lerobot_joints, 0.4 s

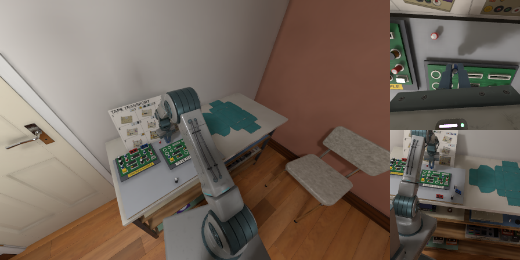R joints -14 45 1 88 -1 47 -11, 619 144 65, 0 0 -100, 44 -90 0, 11. Torso joints 511. Base. Camera 3 128 727, 70 -20 -69, -27 -96 0
{"j1.pos": -13.7, "j2.pos": 45.4, "j3.pos": 1.1, "j4.pos": 88.1, "j5.pos": -1.2, "j6.pos": 46.6, "j7.pos": -10.6, "grip.pos": 10, "t1.pos": 511.2, "forward.pos": 0.0, "left.pos": 0.0, "turn_left.pos": 0.0}

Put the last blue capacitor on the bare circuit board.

{"j1.pos": -7.9, "j2.pos": 42.7, "j3.pos": 10.7, "j4.pos": 95.0, "j5.pos": -10.7, "j6.pos": 43.1, "j7.pos": -41.4, "grip.pos": 0, "t1.pos": 511.2, "forward.pos": 0.0, "left.pos": 0.0, "turn_left.pos": 0.0}
